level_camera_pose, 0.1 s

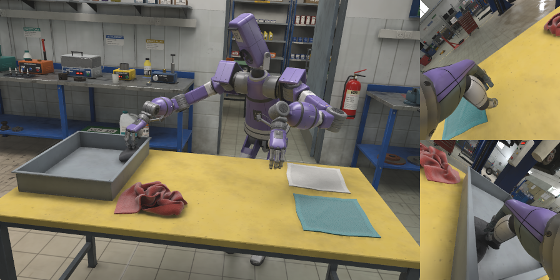R -352 586 1505, -15 96 -21, -49 -26 -83, 0, tips 11 37 125, 21 50 126, 2 53 127, -13 47 122. L 278 515 1207, 0 100 -1, 9 1 100, 30, tips 15 -24 124, 21 -69 125, 4 -69 125, -13 -70 121. Base. Camera 1453, 2 33 94, 100 -5 0
R412646626485596479451474417000t500500500i500500500m500500500r500500500 L570629552500600499509501600030t500500500i500500500m500500500r500500500 B500500500

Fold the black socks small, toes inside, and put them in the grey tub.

R413650630486597479447474419000t511547473i497473485m503483491r500500499 Lm500499500r500500501
